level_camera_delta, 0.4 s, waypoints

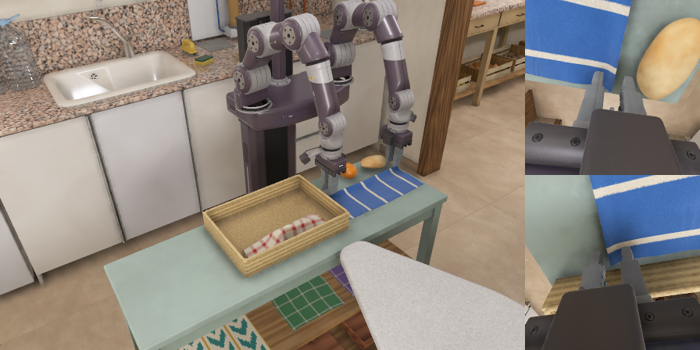R 172 796 1132, 0 100 1, 51 1 -86, 22. L 410 798 1284, 0 100 1, -53 -1 85, 22. Base. Camera 844, -3 55 84, 100 5 0

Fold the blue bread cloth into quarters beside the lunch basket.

R539470508500547501500 L510438542501482501500 B500500500
